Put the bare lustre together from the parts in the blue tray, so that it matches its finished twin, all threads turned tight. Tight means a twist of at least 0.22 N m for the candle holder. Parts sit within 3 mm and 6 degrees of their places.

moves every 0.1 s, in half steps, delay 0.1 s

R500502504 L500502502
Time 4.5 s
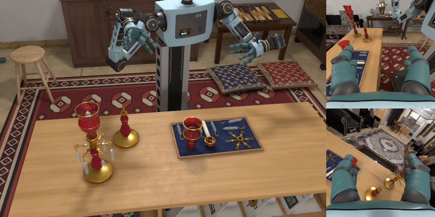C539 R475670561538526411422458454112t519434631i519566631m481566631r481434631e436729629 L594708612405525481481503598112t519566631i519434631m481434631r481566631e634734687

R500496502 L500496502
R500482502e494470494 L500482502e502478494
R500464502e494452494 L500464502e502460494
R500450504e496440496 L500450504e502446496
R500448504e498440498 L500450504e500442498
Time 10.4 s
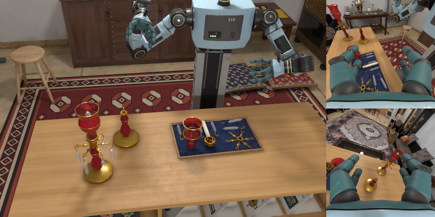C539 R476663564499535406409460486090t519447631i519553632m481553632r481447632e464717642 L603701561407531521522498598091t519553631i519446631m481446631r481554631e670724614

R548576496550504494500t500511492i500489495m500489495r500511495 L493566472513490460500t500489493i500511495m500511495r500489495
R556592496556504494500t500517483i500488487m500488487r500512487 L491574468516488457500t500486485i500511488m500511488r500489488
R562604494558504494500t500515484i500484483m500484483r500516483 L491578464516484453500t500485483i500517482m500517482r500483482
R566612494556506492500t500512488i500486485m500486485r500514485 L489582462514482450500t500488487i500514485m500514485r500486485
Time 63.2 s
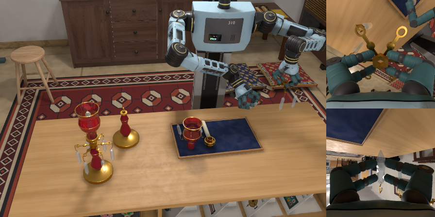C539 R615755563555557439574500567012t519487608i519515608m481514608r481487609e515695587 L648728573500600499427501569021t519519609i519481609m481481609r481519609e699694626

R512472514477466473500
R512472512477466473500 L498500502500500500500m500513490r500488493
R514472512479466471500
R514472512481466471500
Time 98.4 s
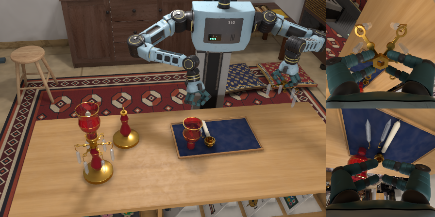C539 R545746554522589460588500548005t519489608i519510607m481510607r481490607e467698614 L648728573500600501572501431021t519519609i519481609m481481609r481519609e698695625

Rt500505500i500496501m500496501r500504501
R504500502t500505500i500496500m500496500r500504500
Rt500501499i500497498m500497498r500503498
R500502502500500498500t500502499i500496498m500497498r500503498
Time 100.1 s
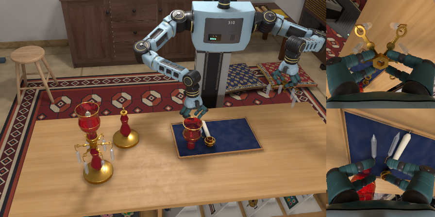C539 R537765549508599488592497539020t519482609i519518609m481518609r481482609e474703607 L648728573500600501572500431021t519519609i519481609m481481609r481519609e698695625

R482574495522510515500
R492548500
hold
hold
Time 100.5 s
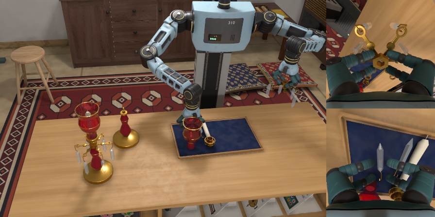C539 R534776548500600500594500533021t519482609i519518609m481518609r481482609e482707603 L648728573500600501572500431021t519519609i519481609m481481609r481519609e698695625

hold
hold
R500516504
R498530504498500500500
R498544504
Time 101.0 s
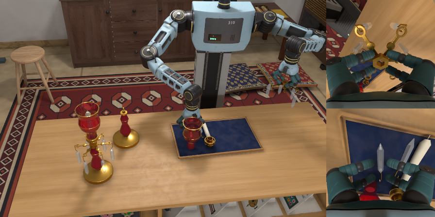C539 R534777548500600500594500533021t519482609i519518609m481518609r481482609e483707602 L648728573500600501572501431021t519519609i519481609m481481609r481519609e698695625

R498548504
R500544504
R500536502
R498522502
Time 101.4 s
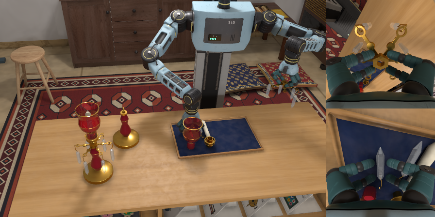C539 R534784548500600500594500533021t519482609i519518609m481518609r481482609e484710603 L648728573500600501572500431021t519519609i519481609m481481609r481519609e698695625

R498512502
hold
Rt500505500i500495500m500495500r500505500
hold
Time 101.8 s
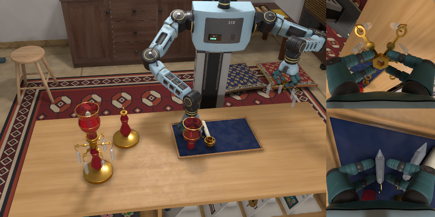C539 R534786548500600500594500533020t519482609i519518609m481518609r481482609e485711603 L648728573500600501572500431021t519519609i519481609m481481609r481519609e698695625

hold
Rt500500501i500500501m500500501r500500501
Rt500500499i500498499m500498498r500502498
Rt500502499i500497498m500496498r500504498
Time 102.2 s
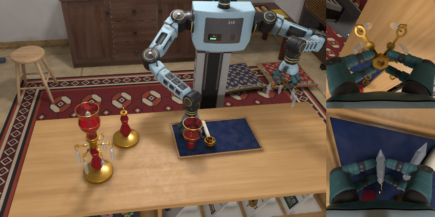C539 R534786548500600499594500533013t519486609i519515609m481514609r481486609e485711603 L648728573500600501572501431021t519519609i519481609m481481609r481519609e698695625

hold
hold
hold
R498500502
R498494502
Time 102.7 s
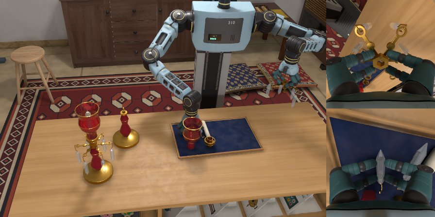C539 R534786548500600499594500533012t519486608i519514608m481514608r481486608e485711603 L648728573500600501572501431021t519519609i519481609m481481609r481519609e698695625

R498486502
R498480504
R498476508t500501499m500497498r500503498
R498476512
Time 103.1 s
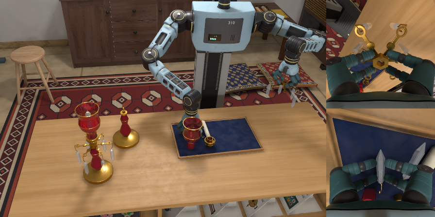C539 R534785548500600499594500533012t519486608i519514608m481514609r481486609e484710603 L648728573500600501572501431021t519519609i519481609m481481609r481519609e698695625

R497476516e484480501
R497476518
R497472526498498498500i500498499
R499468534494496498500
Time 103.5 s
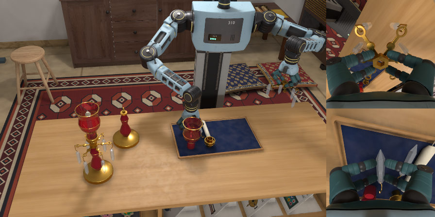C539 R533781550500600499594500533012t519486608i519514608m481514609r481486609e481708604 L648728573500600501572501431021t519519609i519481609m481481609r481519609e698695625

R507456542486490494500
R518444547478486491500
R538432547470480487500
R555424544467476483500
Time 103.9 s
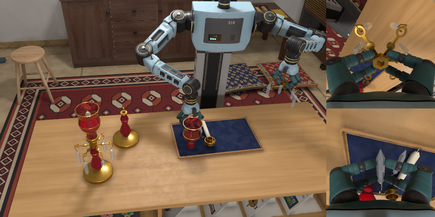C539 R534774555502600493593500537012t519486608i519514608m481514609r481486609e475705608 L648728573500600501572501431021t519519609i519481609m481481609r481519609e698695625

R571422538463474481500
R581424533463472479500
R589428527463472477500
R593432523465472475500
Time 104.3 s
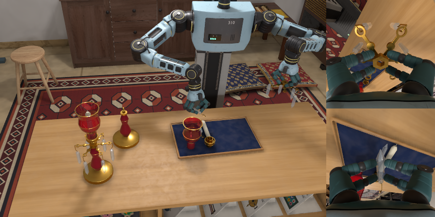C539 R545762561514596474587501549012t519486608i519514608m481514609r481486609e470703612 L648728573500600501572501431021t519519609i519481609m481481609r481519609e698695625

R597438519465472473500t500502500i500497499m500498499r500502499e506498492
R602442516465472473500t500503502i500497502m500497502r500503502
R588454511471476475500t500503501i500497502
R558472508481484483500t500504501i500497502m500497502r500503502
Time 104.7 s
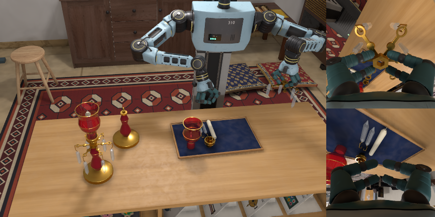C539 R560751564531586460579500562006t519488608i519511607m481510607r481490607e471703611 L648728573500600501572501431021t519519609i519481609m481481609r481519609e698695625

Rt500505500i500496501m500496501r500504501
Rt500505500i500495500m500495500r500505500
Rt500500499i500499499m500499499r500501499
Rt500502499i500497498m500497498r500504498
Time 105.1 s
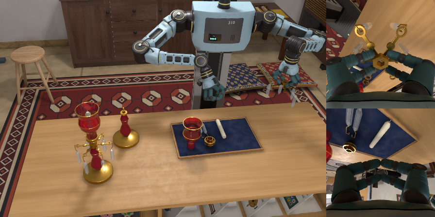C539 R568747564540580455574500567000t519494609i519507609m481507609r481493610e472704610 L648728573500600501572501431021t519519609i519481609m481481609r481519609e698695625

Ri500497498m500497498
Rt500503499i500495498m500495497r500505497
Rt500501499i500497498m500497498r500503498
Rt500501499i500497498
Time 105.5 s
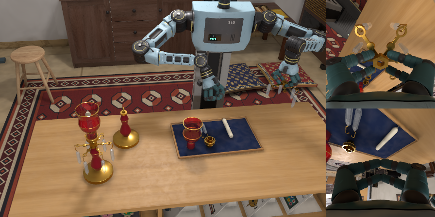C539 R568747564540580455574500567000t519494609i519506609m481506609r481494609e472704610 L648728573500600501572501431021t519519609i519481609m481481609r481519609e698695625

hold
Ri500498498r500502498
Rm500498498
hold
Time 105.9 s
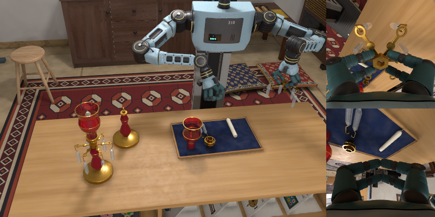C539 R568747564540580455574500567000t519494609i519506609m481506609r481494609e472704610 L648728573500600501572501431021t519519609i519481609m481481609r481519609e698695625

Rt500501499
Ri500498499
hold
Rr500501499
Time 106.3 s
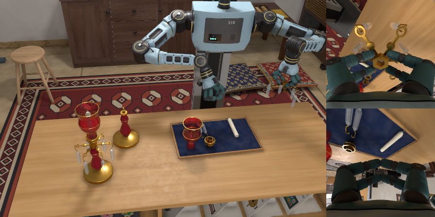C539 R568747564540580455574500567000t519494609i519506609m481506609r481494609e472704610 L648728573500600501572501431021t519519609i519481609m481481609r481519609e698695625

R496496500498494504500t500499500i500501499m500500499r500499499
R490490496496486510500t500493500i500506500m500506500r500493500
R486474492493474520500t500489500i500511500m500512500r500489500
R482454489491460530500t500490500i500511500m500512500r500489500
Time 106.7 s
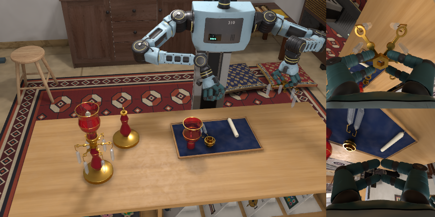C539 R567746564540581456571503570003t519490609i519509609m481509609r481490609e472704610 L648728573500600501572501431021t519519609i519481609m481481609r481519609e698695625

R482434489489448538500m500508500
R482422489487438542500
R480416489486434544500i500501500r500499500
R480414487488430544500
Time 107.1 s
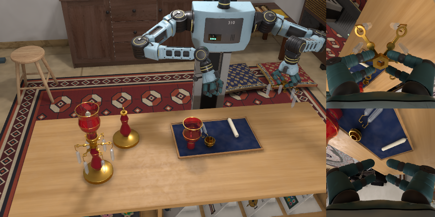C539 R564736562535585461547520586021t519482609i519518609m481519609r481481609e472697607 L648728573500600501572500431021t519519609i519481609m481481609r481519609e698695625

R475422483491430542500m500499500r500501500
R469434479491428540500
R465474477493428540500
R469520479493426538500
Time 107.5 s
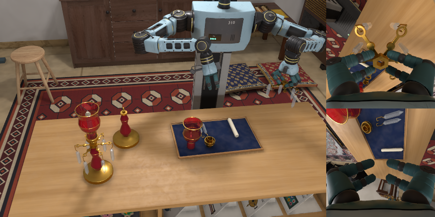C539 R560724559528591469505531595021t519482609i519518609m481518609r481482609e474688604 L648728573500600501572500431021t519519609i519481609m481481609r481519609e698695625

R475560483495424536500 Lt500493497i501512493m501513490r501487490
R480582487495424534500e512508490
R484590491497424532500
R488592494499424532500
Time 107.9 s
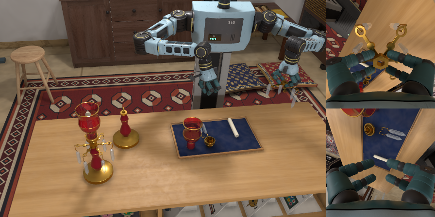C539 R556732556522595477460530587021t519482609i519518609m481518609r481482609e475688602 L648728573500600501572500431021t519519610i519481609m481481609r481519609e698695625

R490592496499422530500
R492592496501422528500
R492592496503422526500
R492592496503422524500
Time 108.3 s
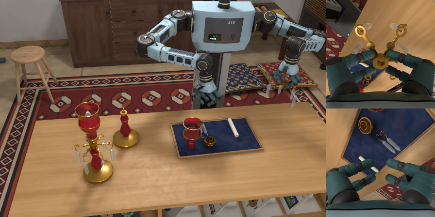C539 R555747555514598485424520561021t519482609i519518609m481518609r481482609e479691600 L648728573500600501572500431021t519519610i519481610m481481609r481519609e698695625

R494592496505420522500
R494592498505420520500 Li501512492m501513490r501487490
R494590498507422518500
R496588500509424516500
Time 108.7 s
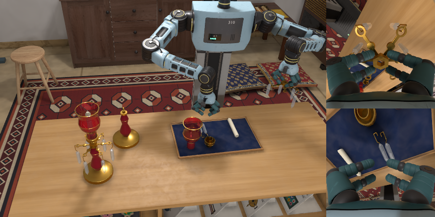C539 R554762554507600493403508523021t519482609i519518609m481518609r481482609e484695597 L648728573500600501572500431021t519519610i519482610m481481609r481519609e698695625

R496582500508436512500
R498574500506452508500
R498554500504472506500
hold
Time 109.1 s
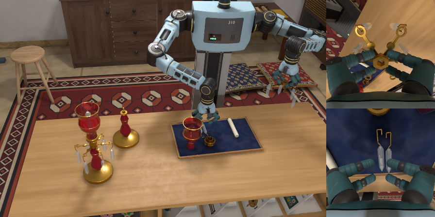C539 R553774554501600500401501490021t519482609i519518609m481518609r481482609e490699595 L648728573500600501572500431021t519519610i519482610m481481609r481519609e698695625

hold
R498504504498498500500
hold
R498502502
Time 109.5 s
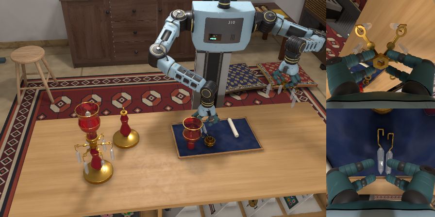C539 R553777554500600500401500486021t519482609i519518609m481518609r481482609e492701595 L648728573500600501572501431021t519519610i519482610m481481609r481519609e698695625

R498506502
R500516502
R500526502 Lt500492496i501512492m501512491r501487490
R500532502
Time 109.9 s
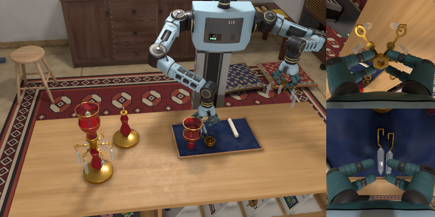C539 R553778554500600500401500486021t519482609i519518609m481518609r481482609e492701595 L648728573500600501572501431021t519519610i519482610m481481609r481519609e698695625

R500532502
hold
R502512502
R504506502
